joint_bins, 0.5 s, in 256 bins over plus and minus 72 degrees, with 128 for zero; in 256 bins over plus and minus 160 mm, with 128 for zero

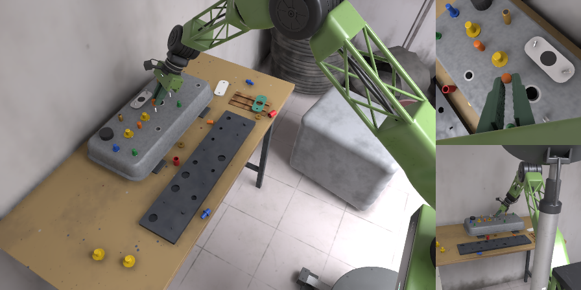R joints 11 53 77 47 48 -103, 1070 -62 121, 28 49 -82, 87 -49 0, 13. Torso joints 623. Camera 459 570 933, 31 -55 -77, -87 -49 0

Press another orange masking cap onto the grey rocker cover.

128 128 128 128 128 128 0 128
